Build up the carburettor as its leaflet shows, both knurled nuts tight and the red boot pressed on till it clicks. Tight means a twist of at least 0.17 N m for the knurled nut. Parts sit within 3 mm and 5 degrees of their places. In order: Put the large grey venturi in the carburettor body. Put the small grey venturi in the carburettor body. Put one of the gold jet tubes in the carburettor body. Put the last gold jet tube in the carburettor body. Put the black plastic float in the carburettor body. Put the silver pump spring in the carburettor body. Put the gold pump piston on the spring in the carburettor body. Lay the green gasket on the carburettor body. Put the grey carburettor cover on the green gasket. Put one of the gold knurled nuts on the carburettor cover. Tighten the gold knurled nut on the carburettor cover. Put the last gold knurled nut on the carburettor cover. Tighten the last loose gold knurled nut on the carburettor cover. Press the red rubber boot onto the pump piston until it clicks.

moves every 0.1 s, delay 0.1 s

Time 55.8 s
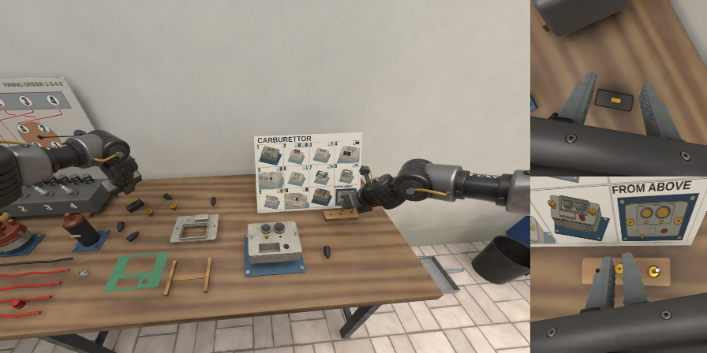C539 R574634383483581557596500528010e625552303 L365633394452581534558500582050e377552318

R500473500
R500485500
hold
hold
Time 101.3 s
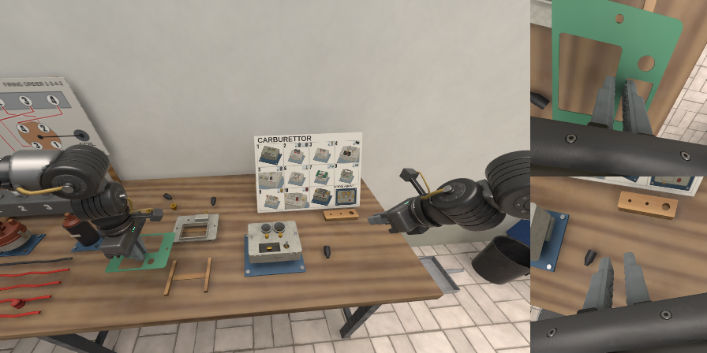C539 R576610342472582550587500549014e646536276 L417628327500600500508500400011e365539305

L532481520
L532490523
L536496520
L541499512
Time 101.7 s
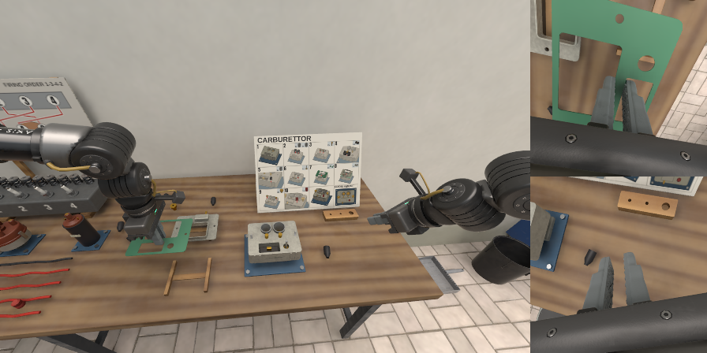C539 R576610342472582550587500549014e646536276 L430621335500600500508500400011e377530315

L545500506
L547500504
L546499503e543495521
L545499502e543494518
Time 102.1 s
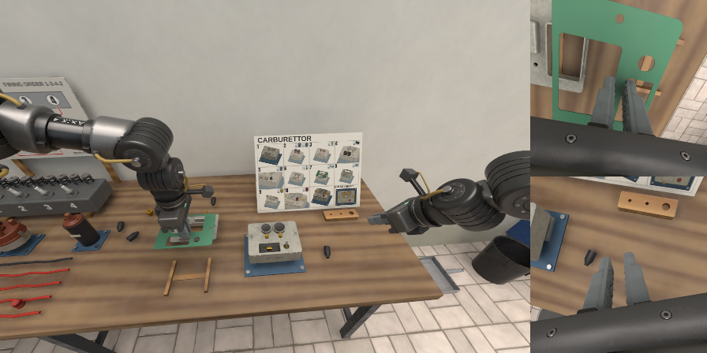C539 R576610342472582550587500549014e646536276 L447621338500600500508500400011e393529325

L545500502
L546501501
L546500501
L546499501
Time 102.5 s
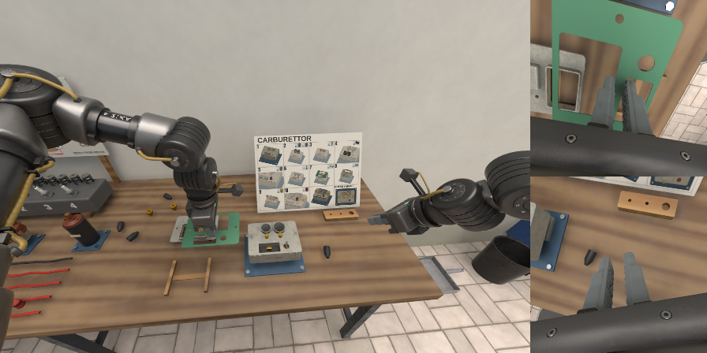C539 R576610342472582550587500549014e646536276 L466621339500600500508500400011e410527332

L546499501
L546500501
L546500501
L546500501e545499501
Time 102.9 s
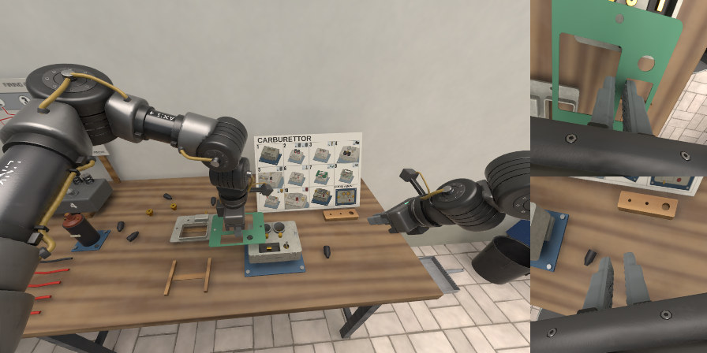C539 R576610342472582550587500549014e646536276 L484620339500600499508499400011e428528336

L546500500
L543500501
L532505500
L518510501
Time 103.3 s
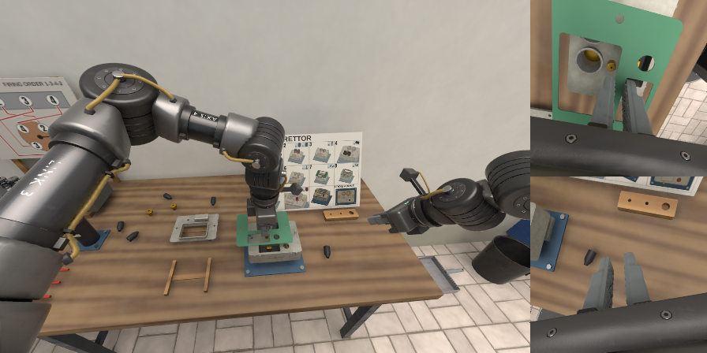C539 R576610342472582550587500549014e646536276 L503620340500600499508499400011e446528336

L507509500
hold
hold
R500500499
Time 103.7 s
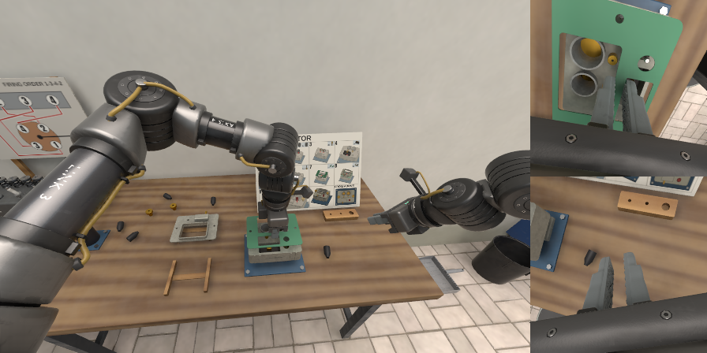C539 R576610342472582550587500549014e646536276 L508623340500600500508500400011e451531335

L500500500
L501500500
L501501500500501500500
L501502499
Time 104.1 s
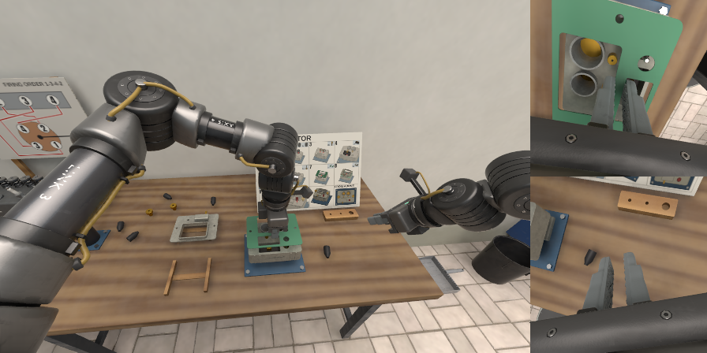C539 R576610342472582550587500549014e646536276 L508623340500600500508500400011e451531336

L501505499
L500506499
L500507500
L500506500
